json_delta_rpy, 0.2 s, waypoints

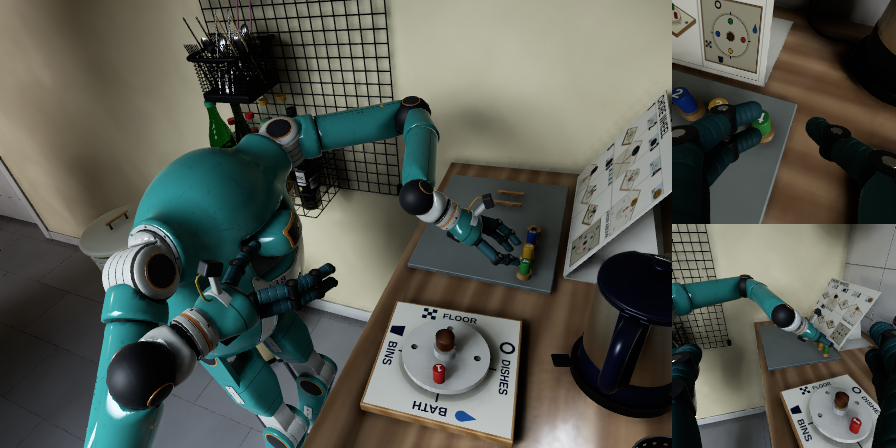R 344 -217 353, 22 97 -7, 98 -22 4, 126, tips 0 -75 146, 12 74 147, -12 74 147. L 597 178 106, 77 21 -60, 26 -97 0, 34, tips 0 26 146, 12 -25 147, -12 -25 147. Base. Camera 686 -606 777, -43 68 -59, 89 44 -15

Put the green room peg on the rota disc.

{"right": {"position": {"x": -0.1, "y": 0.1, "z": 0.2}}, "left": {"position": {"x": 5.4, "y": 22.1, "z": -16.9}, "rotation": {"roll": 0.4, "pitch": -0.3, "yaw": 6.0}, "thumb": {"thumb_x": 0.0, "thumb_y": 0.2, "thumb_z": 0.0}, "index": {"index_x": 0.0, "index_y": 0.2, "index_z": 0.1}, "middle": {"middle_x": 0.0, "middle_y": 0.3, "middle_z": -0.1}}, "base": {"forward": 0.2, "left": 0.0, "turn_left": 0.0}}
